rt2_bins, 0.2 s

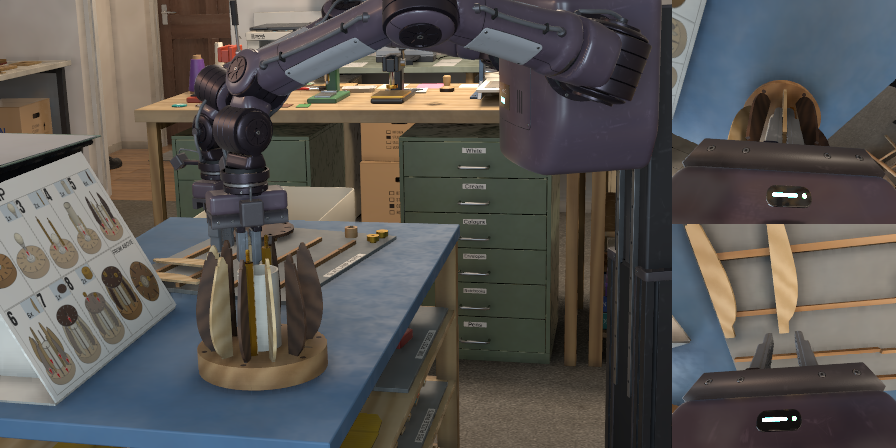R 597 -284 65, 0 -1 -100, -56 -83 0, 31. L 574 128 124, 0 0 -100, -99 -13 0, 4. Base. Camera 668 1697 574, -14 -96 -24, -99 15 -4

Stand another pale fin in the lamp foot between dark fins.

0 129 128 118 128 128 128 184 128 128 128 128 128 128 211 128 128 128
